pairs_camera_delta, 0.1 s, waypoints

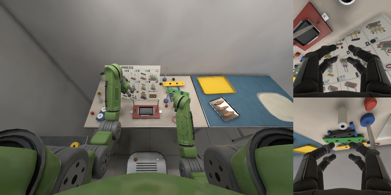R 252 -7 767, 25 -15 96, -94 -28 20, 35, tips 18 -26 146, 18 25 147, -18 25 147, -18 -25 147. L -145 -39 754, 13 38 91, -83 -47 31, 28, tips 18 22 146, 18 -22 145, -18 -22 145, -18 21 145. Base. Camera 1585, 0 -56 -83

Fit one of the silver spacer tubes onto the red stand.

R: position x=-6 y=+16 z=+4 rotation rx=+0.7 ry=+2.0 rz=+3.3 grip=+1 index index_x=+0 index_y=+0 index_z=+0 middle middle_x=+0 middle_y=+0 middle_z=+0 ring ring_x=+0 ring_y=+0 ring_z=+0 | L: position x=-33 y=+0 z=-6 rotation rx=+1.7 ry=-3.8 rz=-6.9 grip=+3 thumb thumb_x=+0 thumb_y=+0 thumb_z=+0 index index_x=+0 index_y=-1 index_z=+0 middle middle_x=+0 middle_y=-1 middle_z=+0 ring ring_x=+0 ring_y=+0 ring_z=+0 | base forward=+0 left=+0 turn_left=+0.0
